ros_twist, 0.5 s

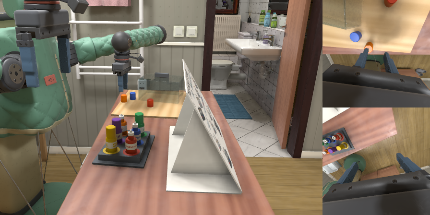R 556 -683 319, 0 0 -100, 0 -100 0, 110. L 465 40 85, 0 0 -100, -5 -100 0, 44. Camera 882 -1205 453, -18 93 -34, 98 19 1

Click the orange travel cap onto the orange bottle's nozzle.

right_twist: {linear: {x: 0.001, y: -0.001, z: -0.001}, angular: {x: 0.00, y: 0.00, z: 0.00}}
right_gripper: {position: 0.110}
left_twist: {linear: {x: -0.010, y: 0.039, z: -0.031}, angular: {x: 0.00, y: 0.00, z: 0.00}}
left_gripper: {position: 0.044}
